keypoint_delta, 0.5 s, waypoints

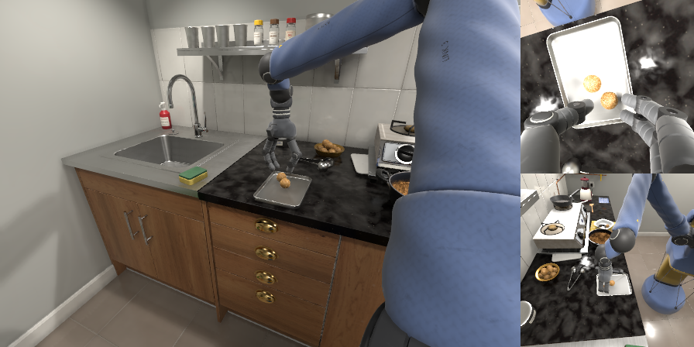R 81 353 785, 4 99 -11, -78 10 62, 45, tips 0 -34 176, 15 33 178, -15 33 178. Base. Head -43 26. Camera 422, 0 44 90, 100 0 0

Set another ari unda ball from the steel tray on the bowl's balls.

R502519499492500507508498495t500504500i500496500m500494500 B500500500 E501501
